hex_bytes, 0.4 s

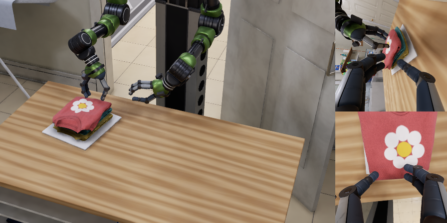R -299 1181 1767, -6 99 -13, -92 0 39, 55, tips 0 -36 145, 12 36 147, -12 36 147. L -131 1165 1750, -96 29 1, 29 94 16, 25, tips 0 22 146, 12 -21 146, -12 -21 147. Base. Camera 1293, 1 58 81, 100 -1 0

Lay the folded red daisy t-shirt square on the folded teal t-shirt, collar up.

8007FA7EE8008008007AE80078A8008008658018008687FF8047F17F3800800800B8A8008688008007987FF8007987FF800800800
